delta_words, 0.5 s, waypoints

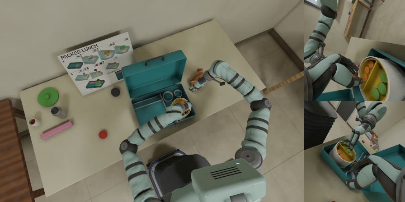R 315 911 388, -1 100 0, -91 0 -42, 24, tips 13 21 105, 17 57 106, 3 58 105. L 236 921 285, -3 92 40, -94 11 -31, 20, tips 13 -23 105, 18 -56 105, 3 -56 105. Base. Camera 1823, 5 95 32, 100 -5 0

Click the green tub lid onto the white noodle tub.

R left 5 tipaway 0 open 1t500500500i500500500m500500500 L left 5 tipaway 0 close 1t500500500i500500500m500500500 B552591379
